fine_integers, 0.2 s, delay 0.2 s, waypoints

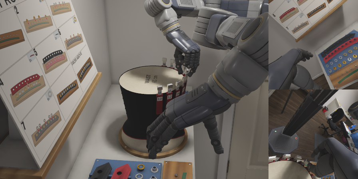R 427 -85 299, 8 11 -99, -91 41 -3, 8, tips 15 31 124, 15 63 125, 7 43 72, -10 41 65, -22 39 59. L 430 393 363, 0 0 -100, -100 0 0, 96, tips 15 12 123, 21 -106 124, 4 -106 125, -13 -107 122, -28 -104 102. Base. Camera 445 861 728, 14 -87 -46, -99 -14 -5
42734,-8478,29859,-16396,25236,726,766,1495,3068,12388,1532,6339,12541,659,4330,7237,-1010,4125,6467,-2171,3909,5869,43014,39276,36337,22209,-22213,-41,9600,1502,1198,12309,2111,-10566,12423,400,-10619,12530,-1255,-10690,12154,-2815,-10436,10223,0,0,0

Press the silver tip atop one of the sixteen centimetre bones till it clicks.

42541,-7978,32029,-17017,26439,66,840,1491,3081,12387,1658,6379,12584,658,4332,7395,-1010,4012,6527,-2142,3912,5877,43017,39378,36232,22209,-22215,-21,9600,1500,1195,12310,2112,-10563,12425,400,-10616,12531,-1257,-10692,12153,-2816,-10435,10223,61,-44,8
